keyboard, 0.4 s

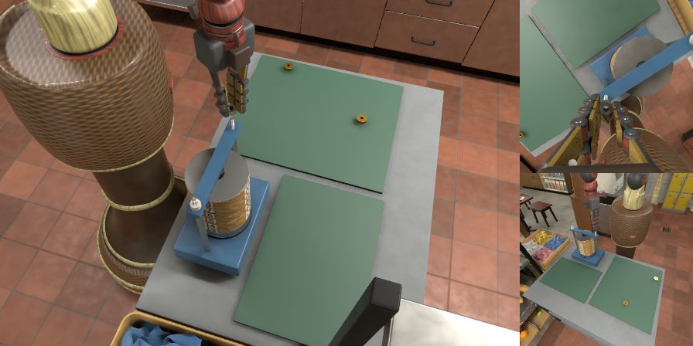R -59 616 557, 0 100 0, -76 0 -65, 17. Base. Camera 959, 0 84 54, 100 0 0

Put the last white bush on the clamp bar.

> a1 f19 w1 x17
